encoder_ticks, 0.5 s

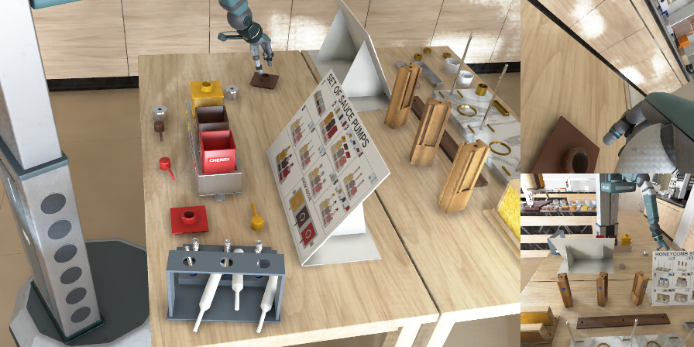R joints -4 98 56 -14 -28, 703 46 862, 13 -27 -95, 90 44 -1, 34, tips 15 13 125, 15 80 126, 6 43 74. Torso joints 967. Base. Camera -341 -1156 1723, 51 58 -64, 78 -62 7
2000,3159,2685,1891,1731,34,15,13,125,15,80,126,6,43,74,967,0,0,2048

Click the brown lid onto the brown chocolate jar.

1998,3195,2636,1900,1731,34,16,13,125,15,80,126,6,43,74,966,0,0,2048
